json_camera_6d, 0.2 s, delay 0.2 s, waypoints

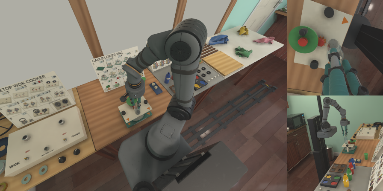R -42 55 715, 0 57 82, 100 -2 1, 30. Base. Head -31 55. Camera 837, 0 -57 -82
{"arm": {"position": [-0.042, 0.055, 0.715], "rotation": [-0.019, -0.821, 0.571, 1.000, -0.017, 0.009], "gripper": 0.030}, "base": [0.000, 0.000, 0.000], "head": [-0.543, 0.966]}

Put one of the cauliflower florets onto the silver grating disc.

{"arm": {"position": [-0.042, 0.064, 0.728], "rotation": [-0.020, -0.821, 0.570, 1.000, -0.017, 0.010], "gripper": 0.026}, "base": [0.000, 0.000, 0.000], "head": [-0.528, 0.969]}
